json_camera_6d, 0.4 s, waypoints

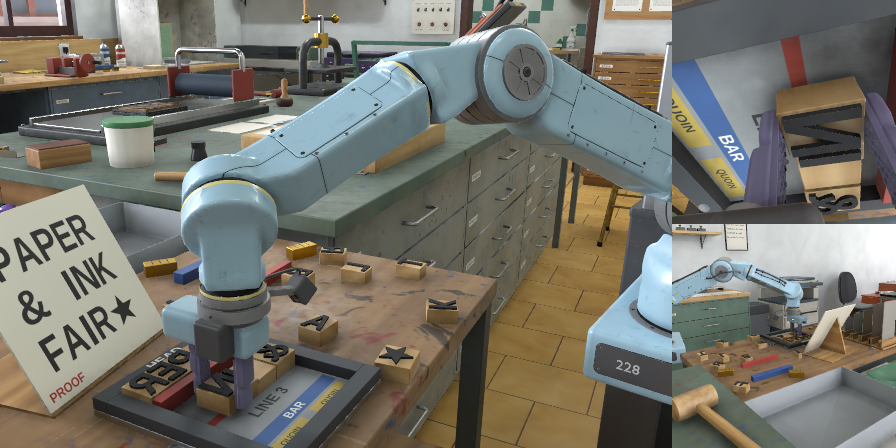R -98 170 650, 0 95 31, -88 -15 45, 41. Base. Camera 388, 0 -95 -30
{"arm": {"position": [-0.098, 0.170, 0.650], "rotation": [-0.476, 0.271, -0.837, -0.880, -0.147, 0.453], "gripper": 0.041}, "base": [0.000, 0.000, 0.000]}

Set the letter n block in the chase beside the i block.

{"arm": {"position": [-0.096, 0.173, 0.655], "rotation": [-0.476, 0.270, -0.837, -0.879, -0.148, 0.453], "gripper": 0.051}, "base": [0.000, 0.000, 0.000]}
